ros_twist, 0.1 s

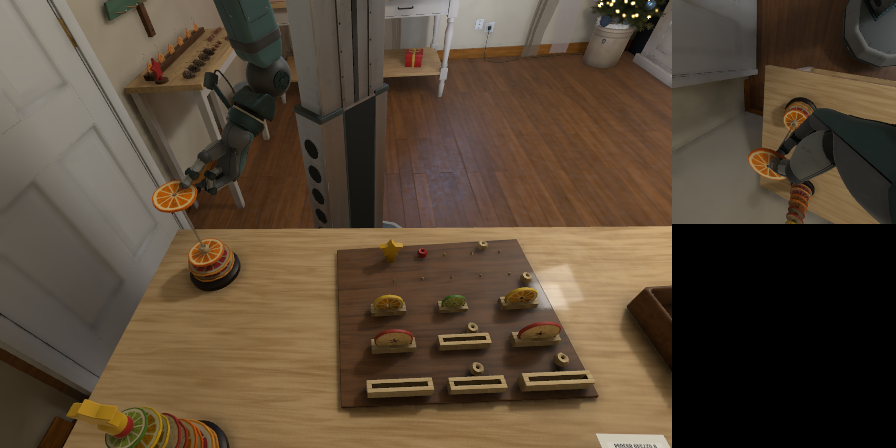R 73 -521 211, 14 -99 -7, -13 6 -99, 0, tips 16 38 123, 17 53 125, 6 45 62. Base. Camera 597 -620 564, -55 43 -71, 67 74 -7

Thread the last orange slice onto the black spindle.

twist: {linear: {x: 0.001, y: 0.006, z: -0.148}, angular: {x: 0.00, y: 0.00, z: 0.00}}
gripper: {position: 0.000}
thumb: {thumb_x: 0.000, thumb_y: 0.000, thumb_z: 0.000}
index: {index_x: 0.000, index_y: 0.000, index_z: 0.000}
middle: {middle_x: 0.000, middle_y: 0.000, middle_z: 0.000}
cmd_vel: {linear: {x: 0.000, y: 0.000}, angular: {z: 0.00}}
